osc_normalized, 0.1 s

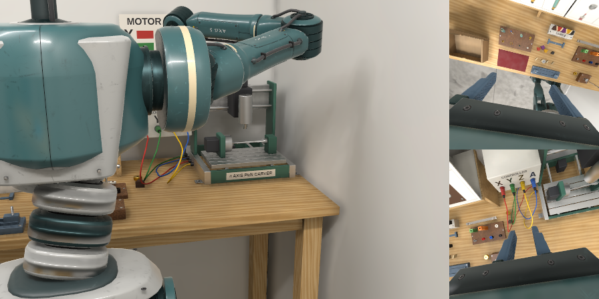R 484 -273 271, 44 0 -90, 0 -100 0, 33. L 429 392 407, 0 0 -100, 0 -100 0, 110. Base. Camera -813 -57 499, 93 -25 -28, -26 -97 1

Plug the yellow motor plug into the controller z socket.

[0.000, 0.000, 0.000, 0.000, 0.000, 0.000, 0.40, 0.000, 0.000, 0.000, 0.000, 0.000, 0.000, -1.00, 0.000, 0.000, 0.000]
